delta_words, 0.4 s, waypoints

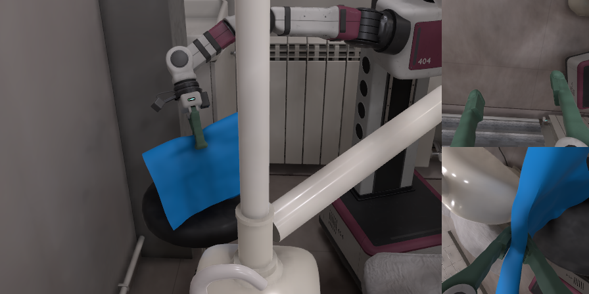R -79 695 1144, 21 80 -57, -16 60 78, 1. L 1200 742 1267, 0 100 0, -97 0 -23, 100. Camera 1446, -2 52 85, 100 4 0

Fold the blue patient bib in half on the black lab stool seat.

R right 1 down 3 away 1 tipnear 17 cw 1 tipright 3 close 1 L down 1
